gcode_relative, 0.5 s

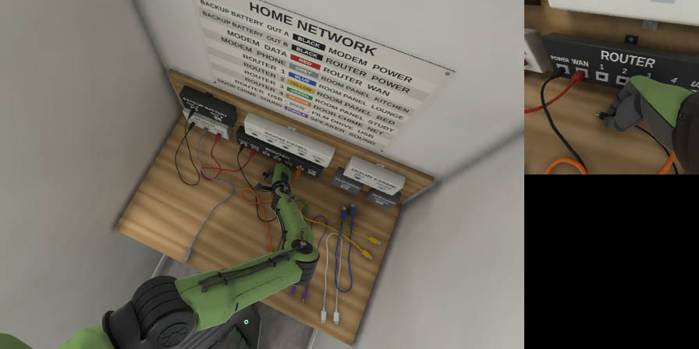R 298 -603 815, 42 19 -89, 40 -92 0, 0, tips 16 35 124, 16 55 126, 6 44 67, -10 41 59. Base. Camera -14 -340 2063, 25 -19 -95, -61 -79 -1

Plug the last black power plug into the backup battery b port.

G91 G1 X-5.0 Y-2.9 Z46.9 A-1.4 B5.0 C-6.2 S0.0
M100 (thumb) -1.8 -14.9 8.9
M100 (index) -3.2 14.5 10.0
M100 (middle) 0.1 0.1 -2.8
M100 (ring) 0.0 1.6 -2.7
